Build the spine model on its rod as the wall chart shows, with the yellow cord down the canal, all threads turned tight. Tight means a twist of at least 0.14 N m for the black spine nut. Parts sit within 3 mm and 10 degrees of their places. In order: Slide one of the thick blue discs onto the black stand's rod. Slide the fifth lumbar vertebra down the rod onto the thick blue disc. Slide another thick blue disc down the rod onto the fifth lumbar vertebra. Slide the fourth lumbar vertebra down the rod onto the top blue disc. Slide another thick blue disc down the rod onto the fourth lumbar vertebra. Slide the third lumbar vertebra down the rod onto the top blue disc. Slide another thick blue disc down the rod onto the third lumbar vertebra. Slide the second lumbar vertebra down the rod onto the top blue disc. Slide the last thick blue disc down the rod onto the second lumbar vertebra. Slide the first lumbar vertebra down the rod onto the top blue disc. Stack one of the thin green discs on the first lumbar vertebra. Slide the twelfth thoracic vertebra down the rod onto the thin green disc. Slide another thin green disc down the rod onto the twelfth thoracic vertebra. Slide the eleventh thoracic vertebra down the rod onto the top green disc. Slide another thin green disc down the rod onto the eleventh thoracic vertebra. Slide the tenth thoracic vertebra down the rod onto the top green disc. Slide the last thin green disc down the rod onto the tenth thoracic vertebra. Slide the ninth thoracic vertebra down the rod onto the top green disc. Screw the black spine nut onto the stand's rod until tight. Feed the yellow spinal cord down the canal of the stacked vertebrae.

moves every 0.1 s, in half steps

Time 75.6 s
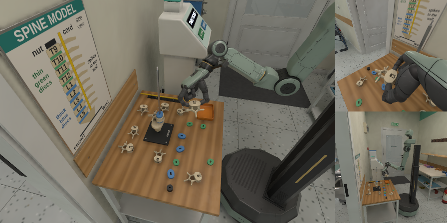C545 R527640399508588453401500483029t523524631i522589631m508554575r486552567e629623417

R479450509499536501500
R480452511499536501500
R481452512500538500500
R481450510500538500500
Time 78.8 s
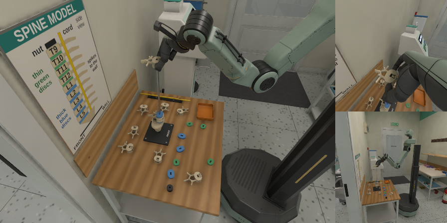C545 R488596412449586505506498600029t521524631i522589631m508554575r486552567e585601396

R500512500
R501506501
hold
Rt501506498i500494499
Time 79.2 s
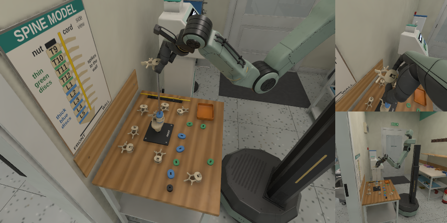C545 R488597412449586505507498600029t521524631i522589631m508554575r486552567e586602396

hold
R500502500
R500510500
R500520500
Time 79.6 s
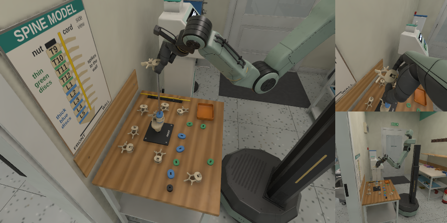C545 R488599412449586505507498600029t522524630i522589632m508554575r486552567e586602396

R500526500
R500530500
R500544500
R500564500
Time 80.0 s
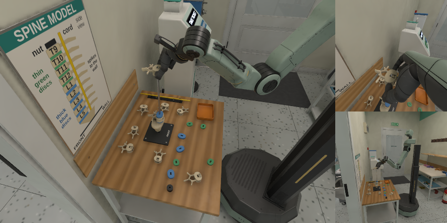C545 R488606412449586505507498600029t522524630i522589632m508554575r486552567e590605397

R500576500
R500582500
R500584500
R500584500
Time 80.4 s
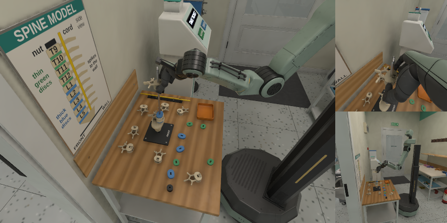C545 R488624412449586506507498600029t522524630i522589632m508554575r486552567e596609398

R500582500
R500584500
R500584500
R500584500
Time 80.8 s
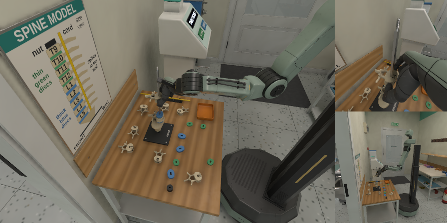C545 R488643412449586506507498600029t522524630i522589632m508554575r486552567e600612400

R500582500
R501578501
R501564501
R500548500t501505499i501495498
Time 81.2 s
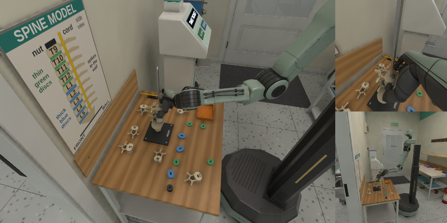C545 R488660412449586506507497600029t522524630i522589632m508554575r486552567e602613400

R500528500t500502500i500498500
R500510500t500500501i500500501
Rt499499502i499501502
Rt499499503i499501503
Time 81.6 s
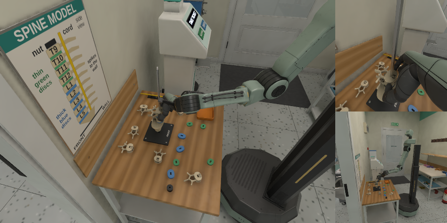C545 R488664412449586506507498600031t521523631i521590633m508554575r486552567e601612400

Rt499500502
Ri500500501
hold
hold
R520492500
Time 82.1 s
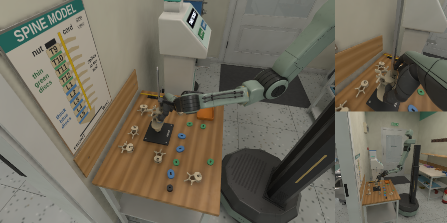C545 R488664412449586505507498600031t520522633i521591635m508554575r486552567e601612400

R541484497t500498499i500500497m500498514r500496513
R557488487500496500500t501498499i501497496
R567500477500490500500i501497496m500499512
R564526463500482500500i501496498
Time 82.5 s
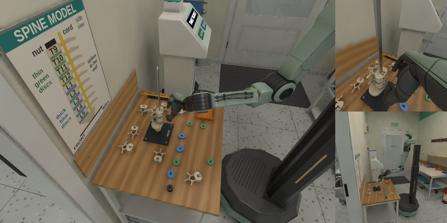C545 R500662409449586503503498600031t521521632i522589631m508552589r486548579e614618402

R556552452501476499500t501505497m500501500r500501500
R548566446500472497500t500502497i500499500m500500501
R542568446500470497500t501504497i500499500
R541568447501472499500t500499500m500500501
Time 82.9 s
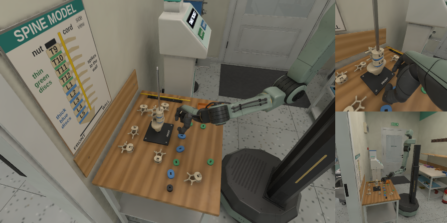C545 R511675397451587494483497598027t522524629i522586630m508552590r486549579e627622404

R539570446500472497500t500502500i500496499m500500498r500500499
R535566450500472497500i500500501m500500499r500499500
R531560457499474499500t500502499i500499500
R523546467499480499500t501502499i500502500m500500501r500500501
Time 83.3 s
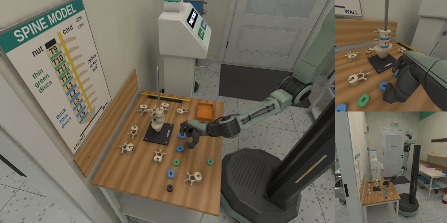C545 R519690386454588485463497593024t522525629i522585630m508552589r486548579e634624405

R517530475500486500500i500501500
R509514489
R503506497
R499500499499500499500
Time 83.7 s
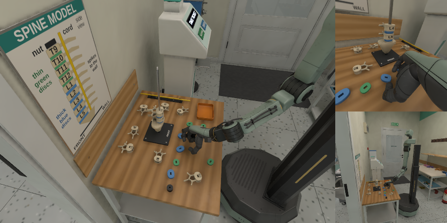C545 R521694382455588482457497590023t522527628i522586630m508553590r486549580e636624406

hold
hold
R483510505500504500500
R467522509500510500500
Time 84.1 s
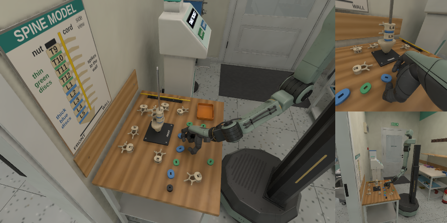C545 R520695383455588482459497591023t522527628i522586630m508553590r486549580e634624405

R464534509500510500500
R470542506500508500500
R484538504500506500500
R496530501t500501500i500498500
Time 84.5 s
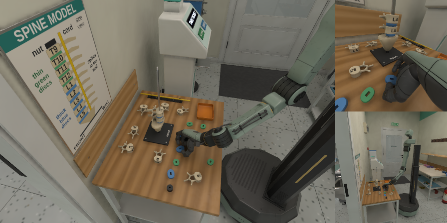C545 R513704384454588485464497593023t522527628i522586630m508553590r486549580e624621400

R501518501t500505500i501495500
R503508500t500508500i501492500
Rt500510500i501495500
Rt500504501i499500500
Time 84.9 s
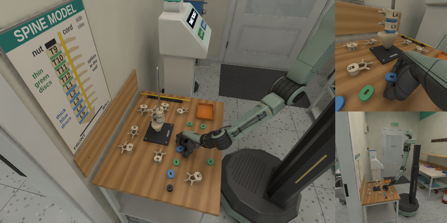C545 R513706384454588485465497594015t522532629i523581631m508553590r486549580e623621400

Rt500498499i500498498m500500499r500500499
Rt500498499i501495498m500499496r500500496
Ri501495498
Rt500502499m500500496r500500496
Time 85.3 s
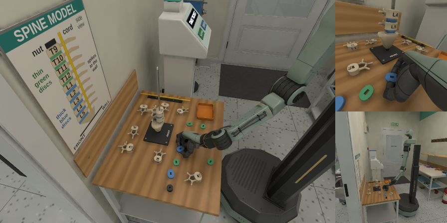C545 R513706384454588485465497594016t523530629i523579630m508552587r486549577e623621400

Rt500504499i500497500m500500496r500500497
Rm500500496r500500497
Rm500500496r500500497
R500490500i501496499m500500496r500501497
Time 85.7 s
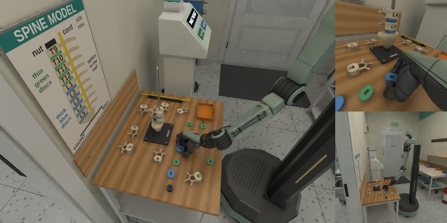C545 R513706384454588485465497594015t523532628i523580631m508552582r486549573e623621400

R500476500
R500456500t500502499m500501498r500501498
R500440503
R498422507500496500500m500501499r500501498
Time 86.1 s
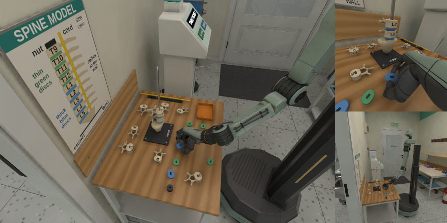C545 R513697384454588485465497594016t523532629i523580631m508553579r486550570e627622402

R495408513501494499500
R494400520500492500500
R494400523500490500500
R494400525500488500500
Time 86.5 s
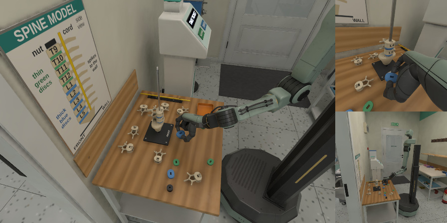C545 R513675388456588482459497591016t523532629i523580631m508553578r486551569e633624406

R492400530501486501500
R492400530501486501500
R492402530500486500500
R492402532500484500500
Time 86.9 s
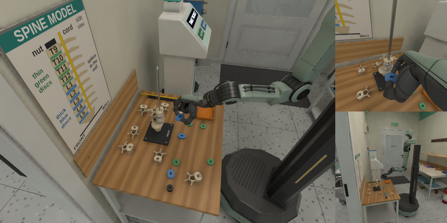C545 R511653394458588478449497586016t523532629i523580631m508553578r486551569e634624408

R492400532501484501500
R491400531501484501500
R491402531500484500500
R489402532500482500500
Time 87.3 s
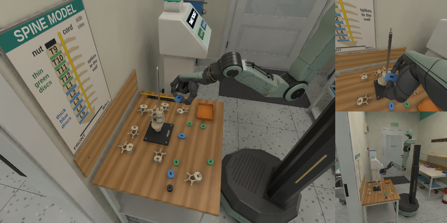C545 R510630401461588473438497579016t523532629i523580631m508553578r486551569e629623409

R488402534500480500500
R482402534500480500500
R477404533500478500500
R465410530500472500500
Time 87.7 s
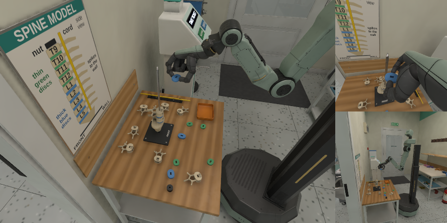C545 R506609408465588467426496567016t523532629i523580631m508553578r486551569e615619412

R451416527500468500500
R440442519499468499500
R435470510499470499500
R443492502499476499500
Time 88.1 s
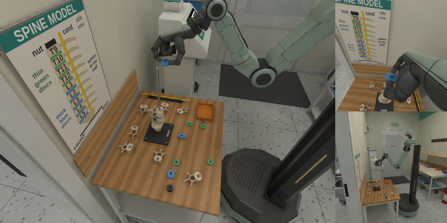C545 R494596412475588459412497547016t523532629i523580631m508553578r486551569e596610418

R459506498500484500500
R479508498499492501500
hold
hold
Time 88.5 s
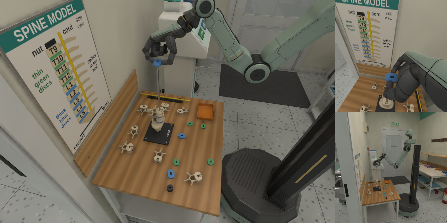C545 R488596412479588457408498540016t523532629i523580631m508553578r486551569e592607420

hold
R499502499
R497504497
R494512497
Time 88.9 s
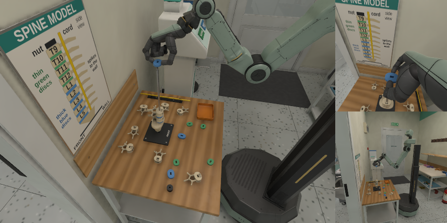C545 R488597411479588457408498540016t523532629i523580631m508553578r486551569e592608420

R494516497499500501500
R499516499
R500510500
R500504500
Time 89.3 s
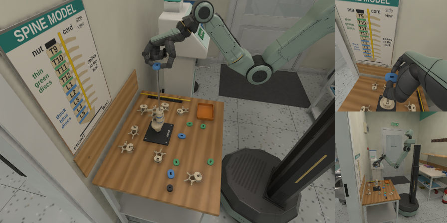C545 R487600411478587456408498540016t523532629i523580631m508553578r486551569e594609420

hold
hold
R500510503
R500520503
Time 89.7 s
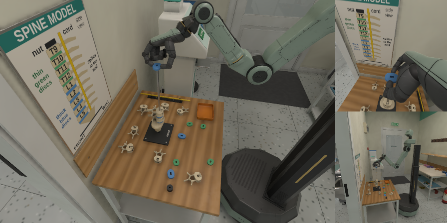C545 R487601411478587456408497540016t523532629i523580631m508553578r486551569e594609420

R501526501
R500528500
R500542500
R500558500
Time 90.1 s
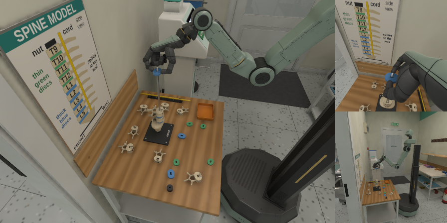C545 R487608411479587456408498540016t523532629i523580631m508553578r486551569e598611419

R500570500
R500578500
R500580500
R500580500
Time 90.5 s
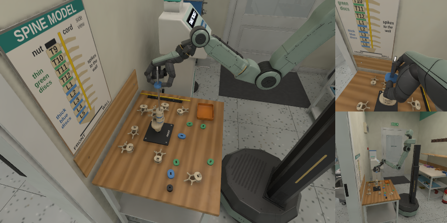C545 R487625411479587456408498540016t523532629i523580631m508553578r486551569e606615418

R500580500
R500582500
R500580500
R500578500
